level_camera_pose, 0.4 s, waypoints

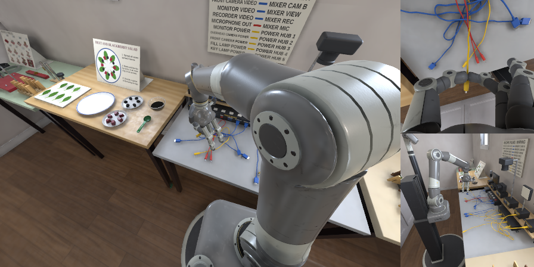R 9 541 429, 4 100 -3, 73 -5 -69, 0, tips 0 -11 158, 30 96 176, 0 10 160, -30 95 176. Base. Head 16 52. Camera 701, 0 79 62, 100 0 0
R502635357504600497573495431000t500500500i500500500m500500500r500500500 B500500500 E500500

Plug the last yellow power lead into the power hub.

R513633359506600499592494461000t500515490i500504498m500475483r500505498
